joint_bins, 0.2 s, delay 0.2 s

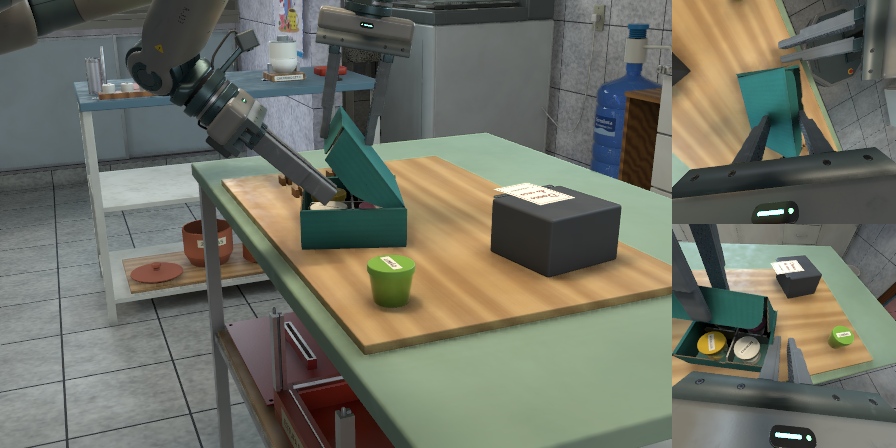R joints 117 2 -122 128 -122 85 141, 573 -15 103, 73 -14 -67, -18 -98 0, 13. L joints 103 21 -96 81 110 -97 -40, 629 94 154, -18 3 -98, -97 18 18, 53. Torso joints 616. Base. Camera 403 -947 377, 18 93 -32, 98 -20 -2

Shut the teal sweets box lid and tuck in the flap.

128 129 127 128 127 128 128 25 130 141 123 168 100 152 155 112 128 128 128 128
